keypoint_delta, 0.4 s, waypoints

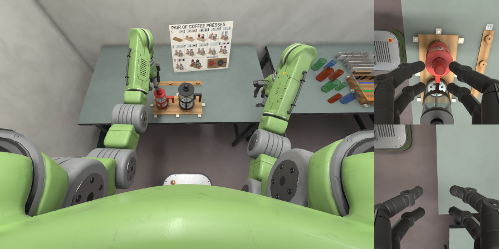R 356 596 392, -1 100 2, -1 -2 100, 38, tips 19 -27 146, 18 27 146, -18 27 147, -18 -27 147. L -176 630 517, 0 100 0, -1 0 100, 34, tips 19 25 146, 18 -25 146, -18 -25 146, -18 25 147. Base. Head 0 66. Camera 860, 0 91 40, 100 0 0

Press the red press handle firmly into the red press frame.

R521500491503500503503501494t500499500i500500500m500500500r500501500 L499500501502501504502501495t500500500i500499500m500499500r500501500 B500500500 E500500
